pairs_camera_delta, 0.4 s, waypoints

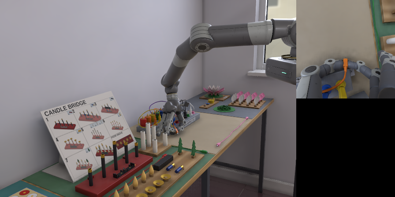R 148 178 1601, 10 99 -14, -72 -2 -69, 6, tips 0 -16 157, 30 102 173, 0 13 159, -30 104 173. Base. Camera 570, -4 -97 -23

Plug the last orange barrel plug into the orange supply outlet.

position x=+4 y=-51 z=-18 rotation rx=+8.7 ry=+1.3 rz=-6.5 grip=-6 thumb thumb_x=+0 thumb_y=+18 thumb_z=-12 index index_x=+0 index_y=-5 index_z=+2 middle middle_x=+0 middle_y=-30 middle_z=-21 ring ring_x=+0 ring_y=+5 ring_z=-3 | base forward=+0 left=+0 turn_left=+0.0
